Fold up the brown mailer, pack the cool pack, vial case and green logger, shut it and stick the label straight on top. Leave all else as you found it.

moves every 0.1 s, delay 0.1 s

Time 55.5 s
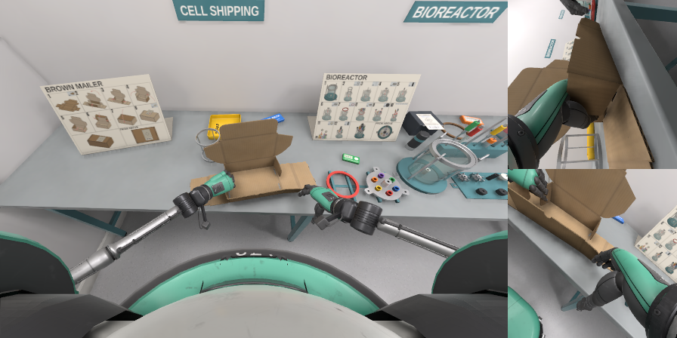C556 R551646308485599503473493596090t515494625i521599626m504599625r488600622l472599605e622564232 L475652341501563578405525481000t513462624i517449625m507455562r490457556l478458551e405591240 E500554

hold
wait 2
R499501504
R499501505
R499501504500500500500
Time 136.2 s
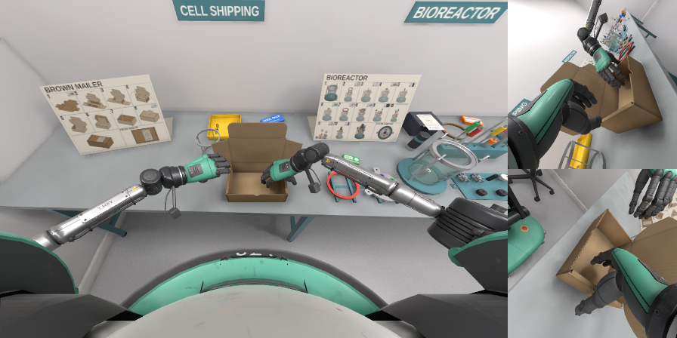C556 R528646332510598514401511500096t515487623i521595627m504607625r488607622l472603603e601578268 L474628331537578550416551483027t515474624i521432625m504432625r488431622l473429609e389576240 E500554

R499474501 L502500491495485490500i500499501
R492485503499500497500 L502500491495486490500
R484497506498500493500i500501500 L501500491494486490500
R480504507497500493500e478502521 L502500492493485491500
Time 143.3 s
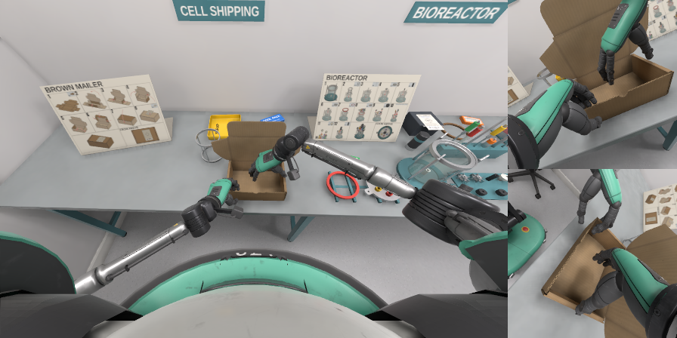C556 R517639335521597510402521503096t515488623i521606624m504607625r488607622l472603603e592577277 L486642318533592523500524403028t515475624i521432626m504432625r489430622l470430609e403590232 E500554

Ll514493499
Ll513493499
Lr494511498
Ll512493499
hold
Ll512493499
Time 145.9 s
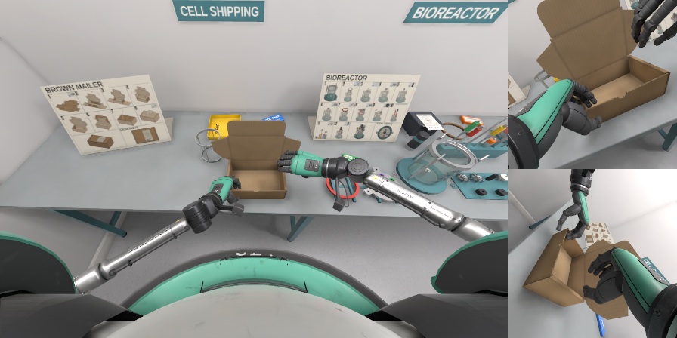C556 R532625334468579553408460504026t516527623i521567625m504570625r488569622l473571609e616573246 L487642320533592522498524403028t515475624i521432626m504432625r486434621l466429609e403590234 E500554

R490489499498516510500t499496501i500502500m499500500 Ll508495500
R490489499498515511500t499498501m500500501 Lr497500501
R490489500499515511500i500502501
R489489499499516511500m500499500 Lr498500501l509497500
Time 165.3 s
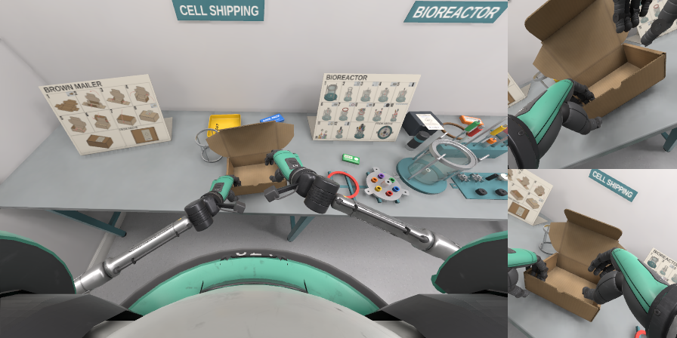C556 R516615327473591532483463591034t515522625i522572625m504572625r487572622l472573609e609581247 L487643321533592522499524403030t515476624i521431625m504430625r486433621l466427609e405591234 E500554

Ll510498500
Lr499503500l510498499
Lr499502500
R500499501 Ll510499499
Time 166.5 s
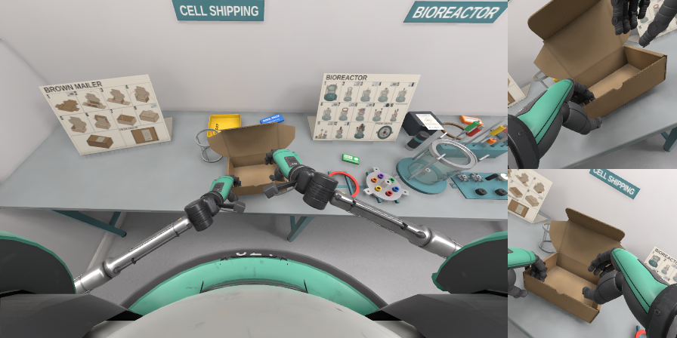C556 R516617329474592528483467593034t515522625i522572625m504572625r487572622l472573609e607582250 L487643321533592522499524403030t515476624i521431625m504430625r488432621l467428609e405591234 E500554

R488531528484498494500
R488534522487499496500 Lr498498500
R488539516492500498500 Ll510501500
R488545510497500499500 Lr498498500
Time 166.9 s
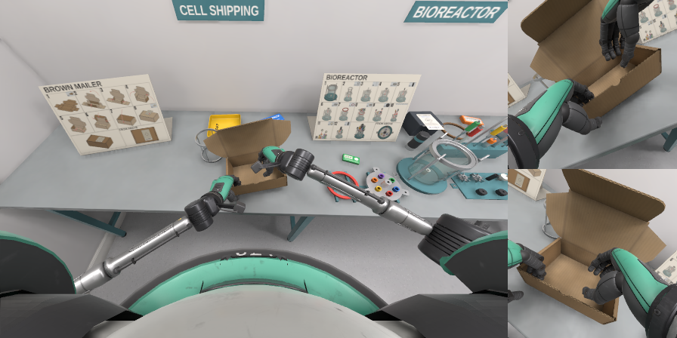C556 R511631339481598506479490597034t515522625i522572625m504572625r487572622l472573609e596585263 L487643321533592522499524403030t515476624i521431625m504430625r488431622l468429609e405591234 E500554

R489545506e479511502
R493535502e486507500 Ll510501499
R497522500
R499516499
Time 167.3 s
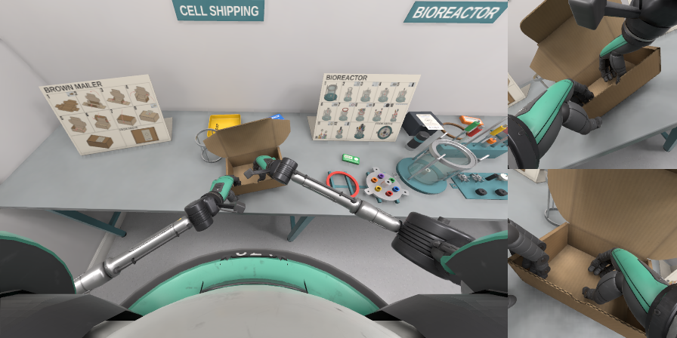C556 R506649343482598503478493597034t515522625i522572625m504572625r487571622l472573609e587589265 L487643321533592522499524403030t515476624i521430625m504430625r488431622l468429609e405591234 E500554

R499515499r500501500 Lr497498500l510502499
R499515499
R500514500
R500510500
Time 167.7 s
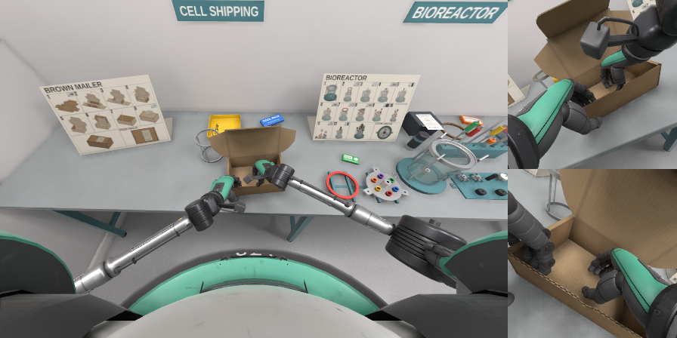C556 R506655343481598503479493597034t516523624i522572625m504572625r487572622l472573609e585591264 L487643321533592522498524403030t515476624i521430625m504430625r489430622l468428609e405591234 E500554

Lr496499500l511503499
hold
Lr495499500l511504499
Lr495500500
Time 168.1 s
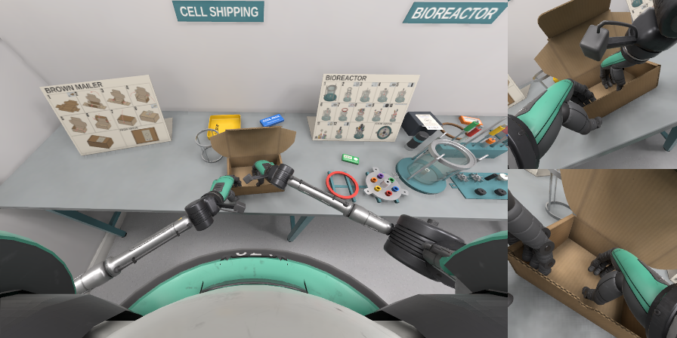C556 R505655343481598503478493597034t515522624i522572625m504572625r487572622l472573609e584591265 L487643322533592522498524403030t515475624i521430625m504430625r489429622l468428609e405591235 E500554

L499497500499499500500i500501500
L499494501499499502500l512504499
L499491501500499502500r495500500
Rt498501500 L500489501500499503500l511503499
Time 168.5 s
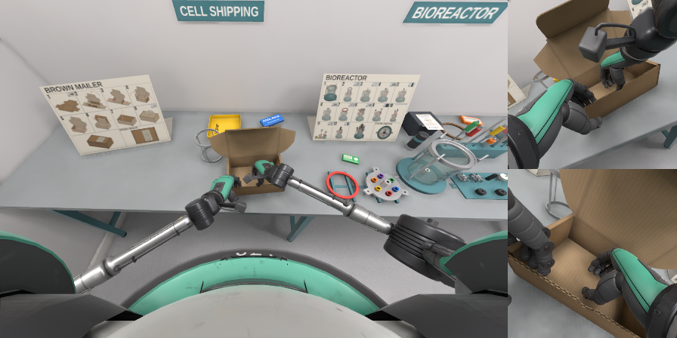C556 R505655343482598502478494597035t516522624i522572625m504572625r487572622l472573609e584591265 L487642321531593521498523403030t515475624i521430625m504430625r488430622l469431609e405591235 E500554

L500489501500499503500r496501499l510500499
L501487502501500503500
Rt498501501 L500481502500500504500r497502499l503496500
L500477501499500504500r501501500l497496501
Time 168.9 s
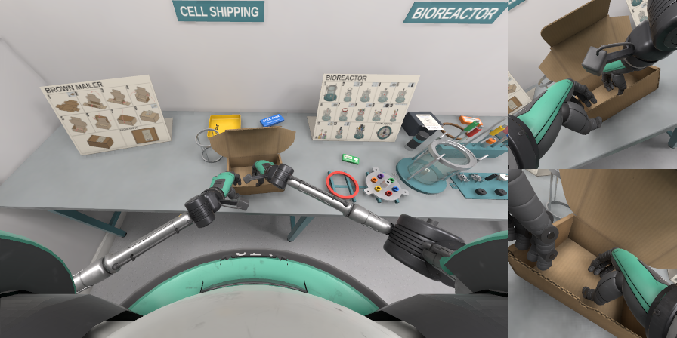C556 R505655343482598502478494597034t516522624i522572625m504572625r487572622l472573609e584591265 L487637321527594521497523403030t515475624i521431625m504430625r484429621l478433608e404591237 E500554

L500483501499500503500r503501500
L500494502r504501500l497496501
Ll499498500
Lr502500500l499499500
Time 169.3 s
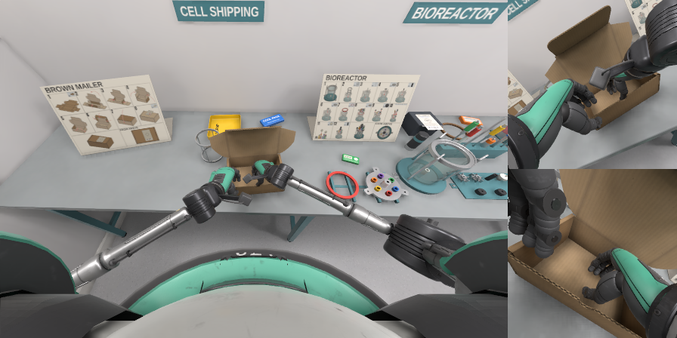C556 R505655343481598502478494597034t515522625i522572625m504572625r487572622l472573609e584591265 L487632321523595521497522403030t515475624i521431625m504430625r487430621l473428609e404591238 E500554

Ll499500500
hold
L500501502
L500501503
L500501503
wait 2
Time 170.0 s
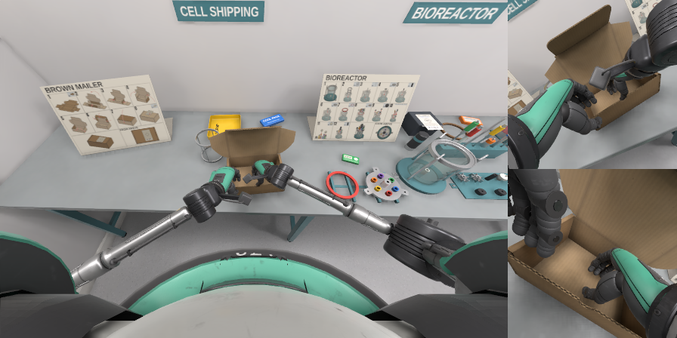C556 R505655343481598502478494597034t515522625i522572625m504572625r487572622l472573609e584591265 L487632322524595521497522403030t515475624i521431625m504430625r488430621l472428609e404591239 E500554

R501498502501502499500t498500500 L490493502500499500500e490493501
R501485503501504499500 L479485503501498501500e481486501
R503467501501503501500 L474481503
R508456496t501500500 L474481501501499501500
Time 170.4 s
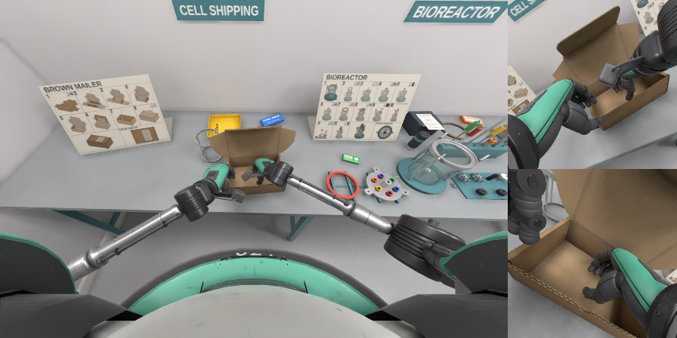C556 R506651343483598503482494598034t514523625i522572625m504572625r487572622l472573609e584591264 L481627322522595522498523403030t515475624i521431625m504430625r488430621l472428609e400588238 E500554

R512452493 L475481501
R515453491e523485500 L476481501501498501500
R525460490502500500500e531482494 L476481503
R535468489505499501500 L477482505
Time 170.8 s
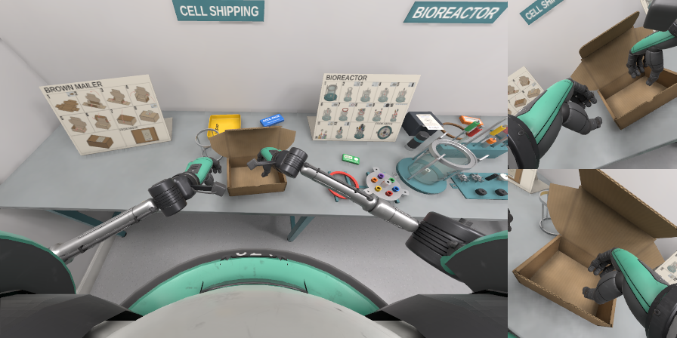C556 R512631340482598504482492598034t515523625i522572625m504572625r487572622l472573609e593587264 L470619323521595524500524403030t515475624i521431625m504430625r488430621l472428609e391579237 E500554

R542474488506499501500 L479481509
R543474488505499501500 L481479513500500501500
R543474488505499501500 L481479515501501501500
R542474491505499501500 L481480515
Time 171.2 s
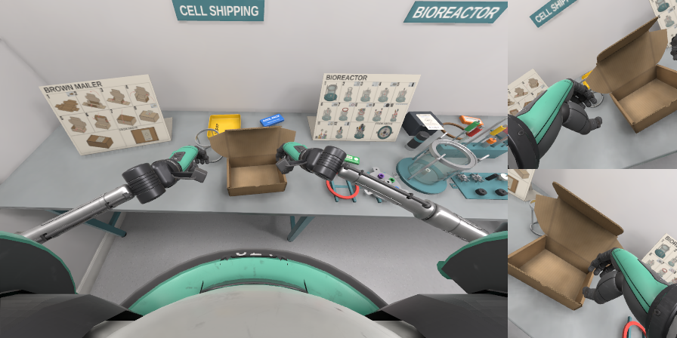C556 R529619335480597513482484597034t515523625i522572625m504572625r487572622l472573609e610576255 L461611327520595524500524403030t515475624i521431625m504430625r488430621l472428609e384569238 E500554

R538473504504498501500 L481480515500501501500
R534472519503497501500 L482479515500502501500
R533472527 L481480515
R532471528501498500500 L481480515501501501500
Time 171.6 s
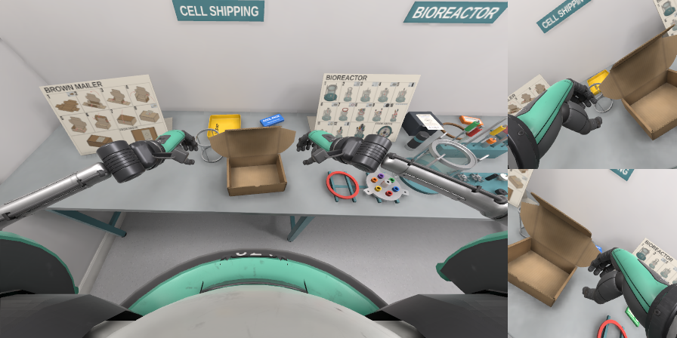C556 R545607339479596518479478595034t515523625i522572625m504572625r487572622l472573609e623560249 L453602334520595524497525403030t515475624i521431625m504430625r488430621l472428609e380559241 E500554

R532470527502497500500 L482480515501501501500
R532471527502497501500 L482479515
R532471527502497501500 L482479514500502501500
R530473525502497501500 L482481513
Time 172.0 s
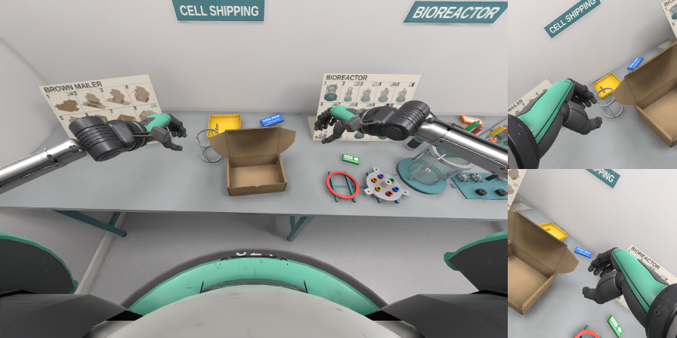C556 R559595351477596519475476594034t515523625i522572625m504572625r487572622l472573609e626551249 L445593340519595524495526403030t515475624i521431625m504430625r488430621l472428609e377551242 E500554

R519483515 L489488509
R507494505
hold
L500500499
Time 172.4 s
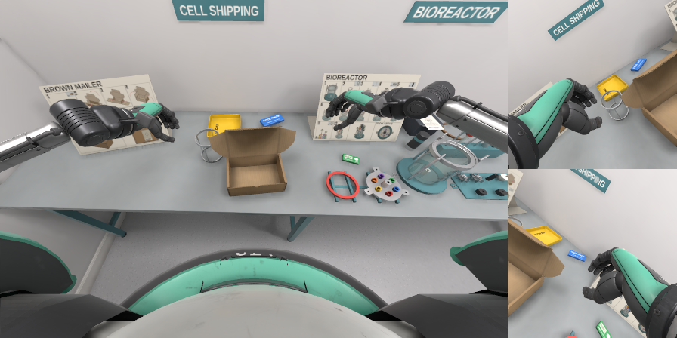C556 R566589356476595520473474593034t515523625i522572625m504572625r487572622l472573609e626548250 L441589343519595524494525403030t515475624i521431625m504430625r488430621l472428609e376547242 E500554

hold
hold
L500500499
R499502499
L500499499
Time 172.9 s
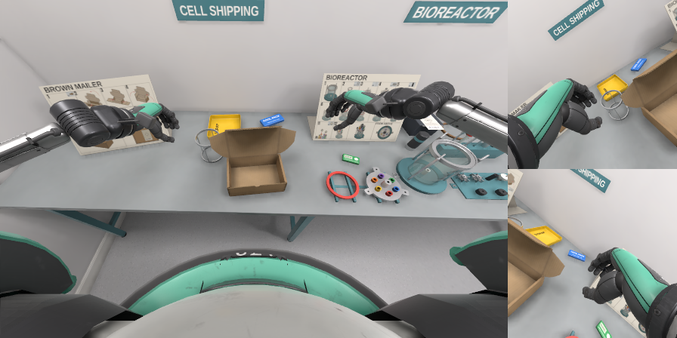C556 R566589356476595520473474593034t515523625i522572625m504572625r487572622l472573609e626548250 L441589343519595524494526404030t515475624i521431625m504430625r488430621l472428609e376546242 E500554

hold
hold
hold
B501497505
B506487519
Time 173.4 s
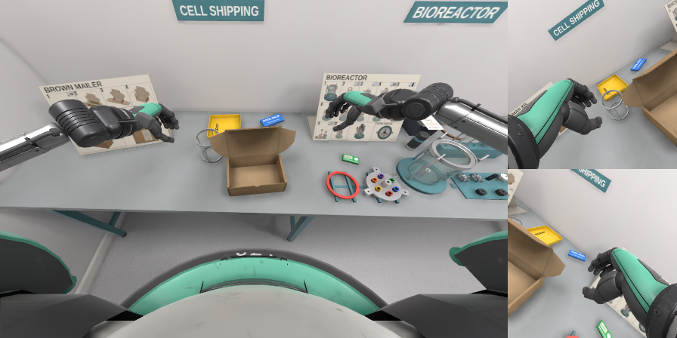C556 R566589356476595520473474593034t515523625i522572625m504572625r487572622l472573609e626548250 L441589343519595524494526404030t515475624i521431625m504430625r488430621l472428609e376546242 E500554

L501500500 B512475537
B516465551
B517462556
B516465551
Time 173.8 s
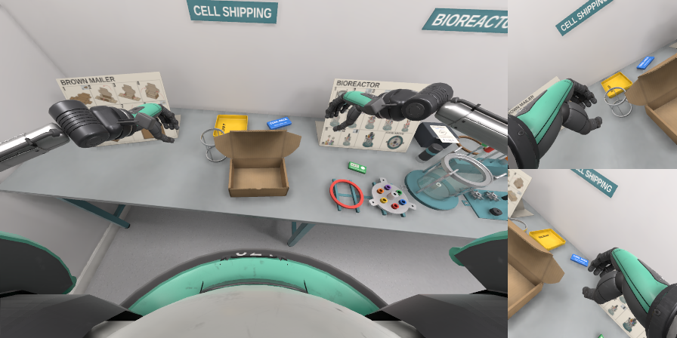C556 R566589356477595520473474593034t515523625i522572625m504572625r487572622l472573609e629548254 L441589343519595524494526404030t515475624i521431625m504430625r488430621l472428609e378546240 E500554

B513474539
R494497499500500499500 B506486521
hold
hold
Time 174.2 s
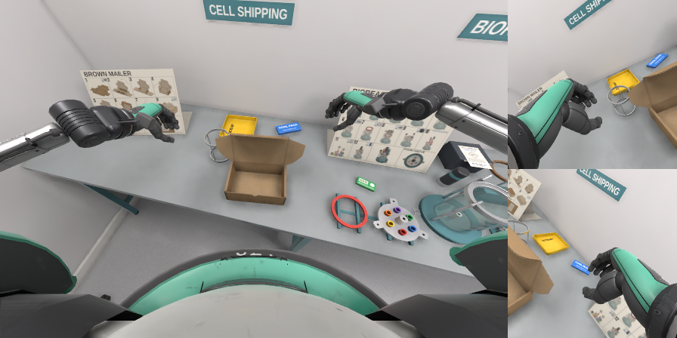C556 R565590355476595519473475593034t515523625i522572625m504572625r487572622l472573609e625548249 L441589342518595524494525403030t515475624i521431625m504430625r488430621l472428609e374546241 E500554

hold
hold
hold
hold
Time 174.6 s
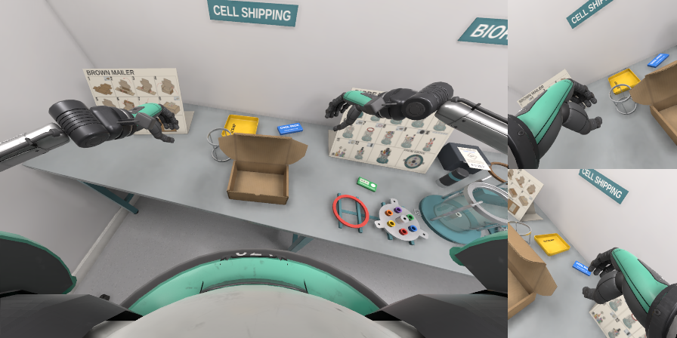C556 R566589356477595520473474593034t515523625i522572625m504572625r487572622l472573609e627548251 L442589343519595524494526404030t515475624i521431625m504430625r488430621l472428609e376546242 E500554

R500500500
hold
hold
hold
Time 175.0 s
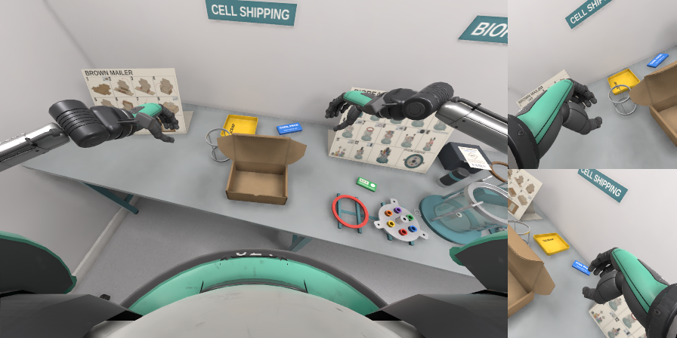C556 R566589356476595519473474593034t515523625i522572625m504572625r487572622l472573609e626548250 L441589342519595524494526403030t515475624i521431625m504430625r488430621l472428609e376546242 E500554

R501502500 L501502500
R501507501e500509500 L501507500e500507500
R500514500e500517500 L500513500e500514501
R499520500e500524501 L500519500e499519501
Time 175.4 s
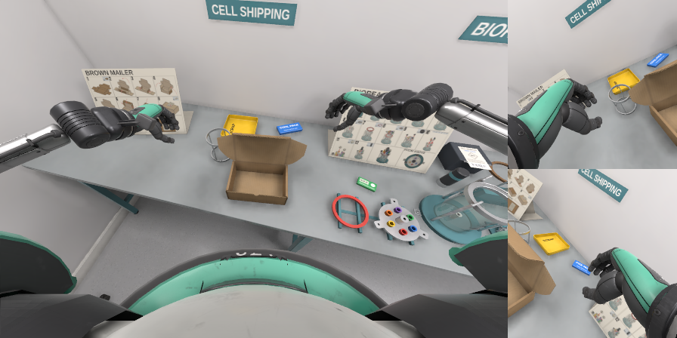C556 R566590356477595520473474593034t515523625i522572625m504572625r487572622l472573609e626549250 L441590342519595524494526404030t515475624i521431625m504430625r488430621l472428609e375546242 E500554

R499522501e500525501 L499523501e499520502
R499526500e500526501 L500527501e499522502
R500527500e500525501 L500527500e499521502
R501525500500500500500e501523501 L500525500e499518502
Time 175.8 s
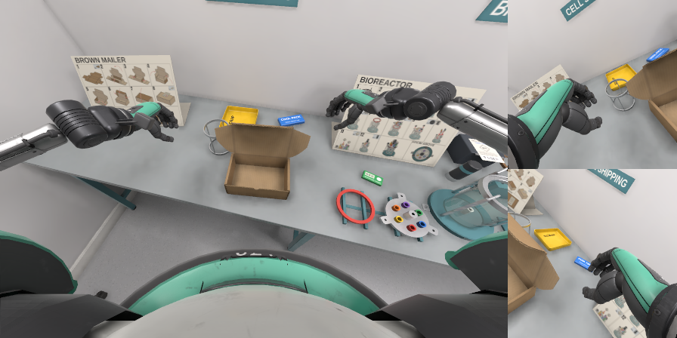C557 R566590353477595519473475593034t515523625i522572625m504572625r487572622l472573609e626549248 L441590340519595524494525403030t515475624i521431625m504430625r488430621l472428609e375545240 E500554

R500522500e501521501 L500522500499500500500e498515503
R500519500e501519501 L500519500e498512503
R500518500e501517501 L500518500e498510503
R500517500499500500500e502516501 L499517500e498508503
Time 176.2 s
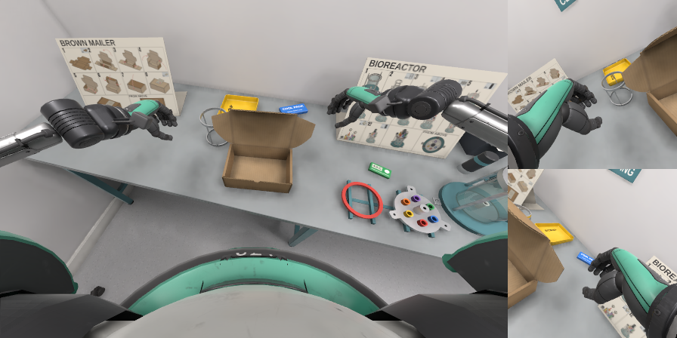C559 R566590351477595519473475593034t515523625i522572625m504572625r487572622l472573609e627549246 L441590337519595523494525403030t515475624i521431625m504430625r488430621l472428609e375542238 E500554

R500519500e502517502 L500519500e498506503
R500520500e502518501 L500520500e498505505
R500520500e502517501 L500519500e499503505
R500519500e502516501 L501519500e499501506
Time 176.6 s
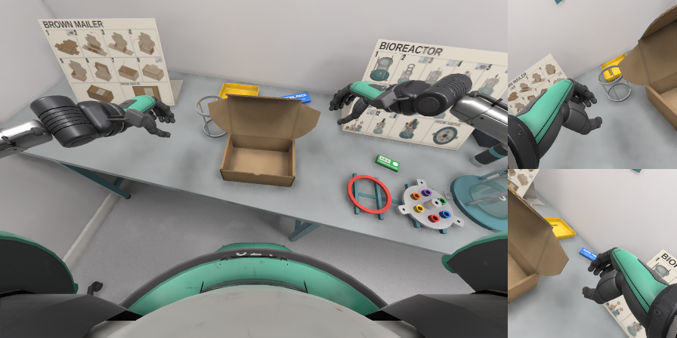C560 R566589347477595518473475593034t515523625i522572625m504572625r487572622l472573609e627547243 L441589334519595523494525403030t515475624i521431625m504430625r488430621l472428609e374535237 E500554

R500520500e502515501 L500520500e500501507
R500518499e502513501 L501518499e500501506
R500515500e503512501 L500515500501500500500e500502504
R500517500e503513502 L499517500e501504504
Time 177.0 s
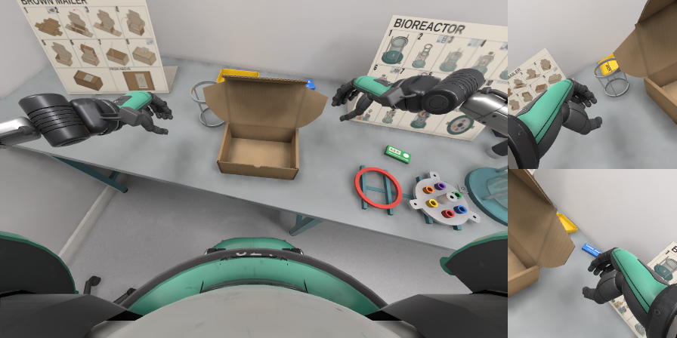C563 R566588344477595519473475593034t515523625i522572625m504572625r487572622l472573609e628543240 L442588330519596523494524403030t515475624i521431625m504430625r488430621l472428609e374527236 E500554

R500515500501500500500e503510501 L500515500e502503504
R500509500e503505500 L500509500e502501502
R500502499e502501500 Le500501499
L500499499
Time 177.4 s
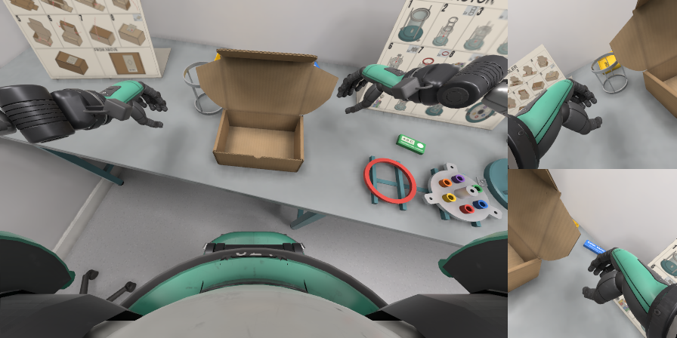C565 R566583339477595519473475593034t515523625i522572625m504572625r487572622l472573609e630536236 L441583326519595524494525403030t515475624i521431625m504430625r488430621l472428609e374517232 E500554

hold
hold
L500502500500500500500
R500501501t500499500i499501500m500501500r500501500l500502500
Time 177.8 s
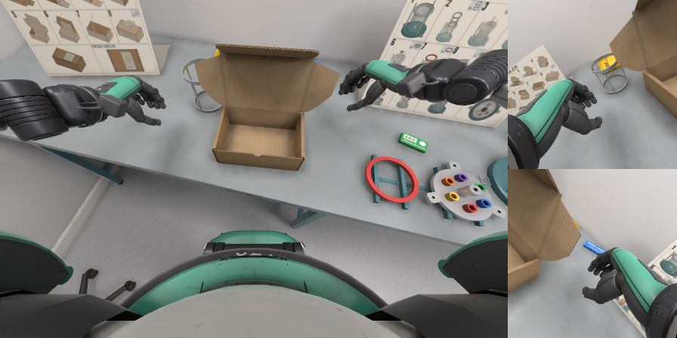C565 R566583339477595519473474593034t515523625i522572625m504572625r487572622l472573609e630536236 L441582326519595524494525403030t515475624i521431625m504430625r488430621l472428609e374517232 E500554

R503501507495501497500t500493500i499507500m500507500r500507500l500507500
R507501514489501493500t500487500i500512500m500512500r500512500l501511500
R507501518486501491500t501483500i500516500m500516500r500514500l500515499
R506501519485500490500t501482500i500517500m500517500r500517500l500516497
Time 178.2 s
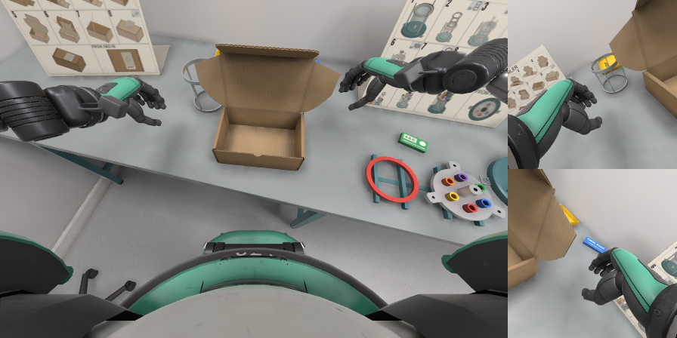C565 R567583342481597512473483595046t514517625i521578625m504578625r487578622l472580609e627545241 L441583326519595524494525403030t515475624i521431625m504430625r488430621l472428609e374517232 E500554

R506500519485500489500t500485500i500514500m500514500r500514500l500512497
R506500518485501489500r500510500
R504501520487501490500l500503499
R502502523490501492500
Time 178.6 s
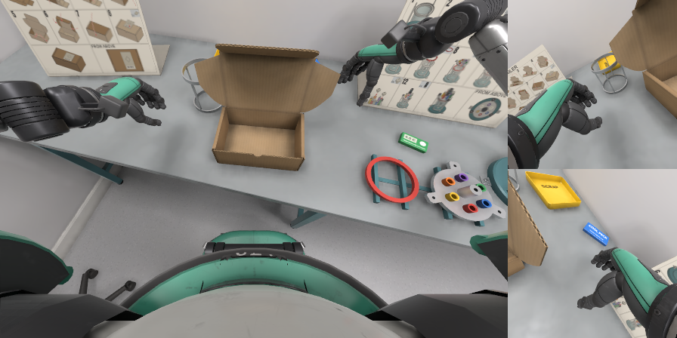C565 R571583349496599490474509596083t515497625i521596625m504596625r487596622l473597606e618555258 L441583326519595524494525403030t515475624i521431625m504430625r488430621l472428609e374517232 E500554

R493502531496501495500
R484503540504501497500
R479503545508500499500
R478503546510500500500
